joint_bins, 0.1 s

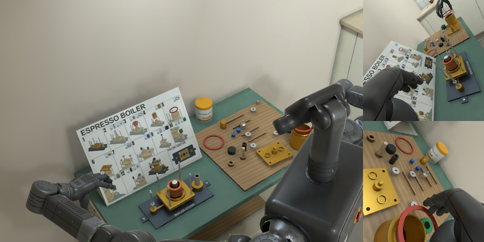R joints 105 131 -112 119 84 -46 -21, 224 -546 124, 2 -10 -99, 99 10 1, 84, tips 14 1 124, 21 104 125, 4 96 126, -12 100 121, -18 34 63. L joints 78 22 -45 30 103 -99 -88, 595 193 209, -4 -28 -96, 10 95 -28, 96, tips 15 12 123, 21 -106 124, 4 -106 125, -13 -107 122, -28 -104 102. Torso joints 289. Base. Camera -147 727 1281, 45 -60 -66, -83 -56 -6

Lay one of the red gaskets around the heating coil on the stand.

124 128 143 130 135 119 129 183 128 128 128 128 128 128 128 128 128 128 128 128 128 128 128 128 128 128 128 128 128 128 255 128 128 128 128 128 128 128 128 128 128 128 128 128 128 128 128 128 128 128
